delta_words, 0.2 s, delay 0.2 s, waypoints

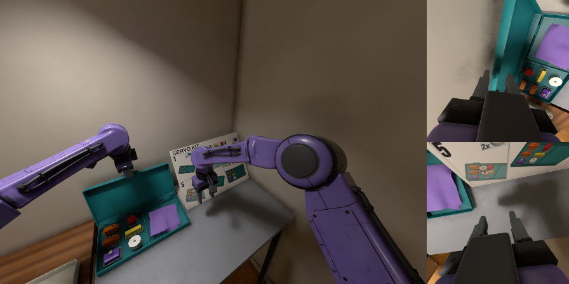R -34 504 433, 0 100 0, 84 -1 55, 50. L -355 384 467, -23 91 35, 49 42 -76, 36. Base. Camera 1425, 0 47 88, 100 0 0

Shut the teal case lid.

R right 0 tipaway 0 L left 3 down 34 away 5 B500500501
